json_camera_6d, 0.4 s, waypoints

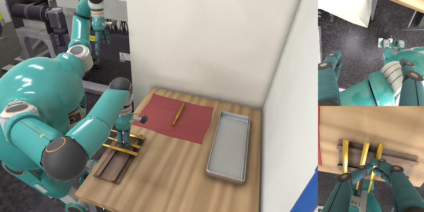R -122 133 889, -1 80 60, -9 59 -80, 0, tips 0 -5 145, 12 5 147, -12 11 146. L -279 -292 1168, -1 80 60, -12 59 -80, 126, tips 0 75 145, 12 -74 147, -12 -74 147. Base. Camera 1583, 1 -80 -60
{"right": {"position": [-0.122, 0.133, 0.889], "rotation": [0.996, 0.061, -0.068, -0.091, 0.594, -0.799], "gripper": 0.000, "thumb": [0.000, -0.005, 0.145], "index": [0.012, 0.005, 0.147], "middle": [-0.012, 0.011, 0.146]}, "left": {"position": [-0.279, -0.292, 1.168], "rotation": [0.992, 0.082, -0.092, -0.122, 0.590, -0.798], "gripper": 0.126, "thumb": [0.000, 0.075, 0.145], "index": [0.012, -0.074, 0.147], "middle": [-0.012, -0.074, 0.147]}, "base": [0.000, 0.000, 0.000]}

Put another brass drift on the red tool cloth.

{"right": {"position": [-0.121, 0.132, 0.891], "rotation": [0.997, 0.050, -0.060, -0.078, 0.598, -0.798], "gripper": 0.000, "thumb": [0.000, 0.014, 0.134], "index": [0.012, -0.010, 0.139], "middle": [-0.012, -0.007, 0.139]}, "left": {"position": [-0.279, -0.292, 1.167], "rotation": [0.992, 0.081, -0.092, -0.122, 0.589, -0.799], "gripper": 0.126, "thumb": [0.000, 0.075, 0.145], "index": [0.012, -0.074, 0.147], "middle": [-0.012, -0.074, 0.147]}, "base": [0.000, 0.000, 0.000]}
